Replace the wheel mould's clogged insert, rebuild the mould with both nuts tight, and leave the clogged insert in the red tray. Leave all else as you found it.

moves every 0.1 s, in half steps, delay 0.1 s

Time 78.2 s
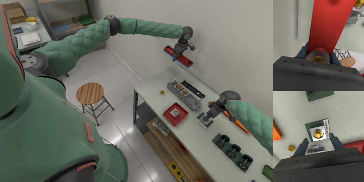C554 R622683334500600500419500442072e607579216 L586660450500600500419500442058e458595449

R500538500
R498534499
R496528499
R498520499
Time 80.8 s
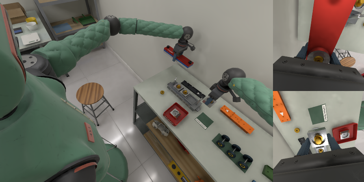C554 R614653352500600500419500442056e606564231 L586660450500600500419500442058e458595449

R464520574e498526595
R472554561e498544589
R480580544e498556576
R486588529e498562568
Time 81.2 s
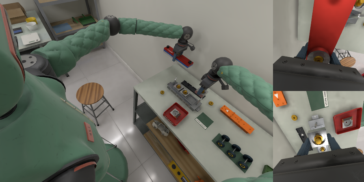C554 R608659368500600500419500442056e605569246 L586660450500600500419500442058e458595449

R491576513e498558549
R496560501e498546534
R498536494
R498520494
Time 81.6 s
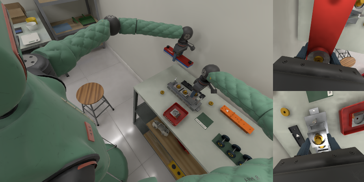C554 R606676371500600500419500442056e605576251 L586660450500600500419500442058e458595449

R499504496
hold
hold
hold
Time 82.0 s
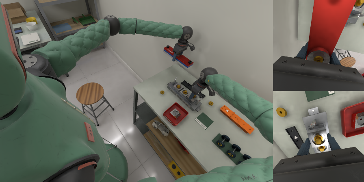C554 R606678371500600500419500442056e605577251 L586660450500600500419500442058e458595449

hold
R501494496
hold
hold
R499492496
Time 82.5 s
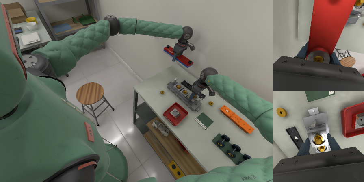C554 R606678371500600500419500442056e605577251 L586660450500600500419500442058e458595449

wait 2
R499494496
R499498496
R499500496
R499500496
R499500496
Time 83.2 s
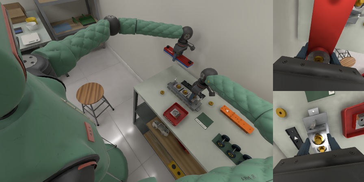C554 R606679371500600500419500442056e605578251 L586660450500600500419500442058e458595449

R499504496
R499506498
R499504498
R497502497
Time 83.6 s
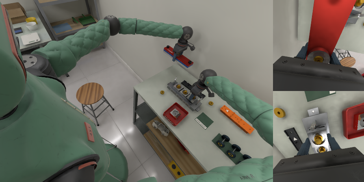C554 R607681371500600500419500442056e605579251 L586660450500600500419500442058e458595449

R497504497
R499504496
R499504496
R499504496
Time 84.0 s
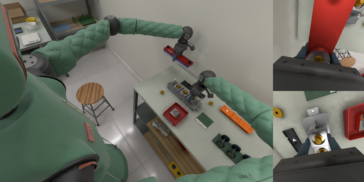C554 R606684371500600500419500442056e605580251 L586660450500600500419500442058e458595449

R499504498
R499504498
R497506497
R497504497
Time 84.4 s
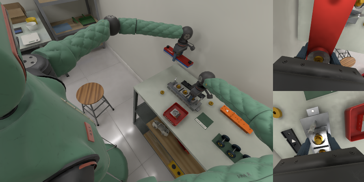C554 R606686371500600500419500442056e605582252 L586660450500600500419500442058e458595449

hold
hold
hold
R499494496
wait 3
